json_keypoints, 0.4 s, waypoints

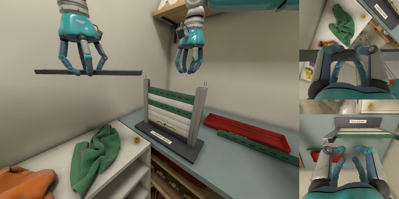R 524 -239 332, 0 0 -100, 99 -15 0, 28, tips 0 -21 123, 21 0 123, 0 20 123, -21 0 123. L 495 94 337, 1 -1 -100, 44 -90 1, 36, tips 0 25 122, 25 0 122, 0 -25 122, -24 0 122. Base. Head -12 21. Camera 168 -19 364, 91 -19 -36, -20 -98 0
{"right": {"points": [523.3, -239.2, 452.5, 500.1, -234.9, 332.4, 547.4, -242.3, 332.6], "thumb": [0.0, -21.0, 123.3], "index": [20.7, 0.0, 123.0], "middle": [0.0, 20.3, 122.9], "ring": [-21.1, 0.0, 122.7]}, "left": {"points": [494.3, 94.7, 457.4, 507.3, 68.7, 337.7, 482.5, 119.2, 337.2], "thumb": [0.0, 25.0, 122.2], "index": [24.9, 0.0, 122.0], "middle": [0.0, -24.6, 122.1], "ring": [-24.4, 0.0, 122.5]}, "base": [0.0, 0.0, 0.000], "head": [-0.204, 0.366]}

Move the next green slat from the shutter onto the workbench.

{"right": {"points": [561.2, -192.9, 407.4, 538.6, -187.8, 287.3, 585.9, -195.2, 287.6], "thumb": [0.0, -21.7, 122.8], "index": [20.5, 0.0, 123.1], "middle": [0.0, 20.2, 123.0], "ring": [-21.3, 0.0, 122.7]}, "left": {"points": [494.1, 94.9, 458.0, 503.9, 75.4, 338.2, 485.5, 112.8, 337.9], "thumb": [0.0, 4.5, 111.9], "index": [-3.1, 3.0, 106.9], "middle": [-2.0, 4.3, 106.1], "ring": [5.6, 3.0, 105.5]}}
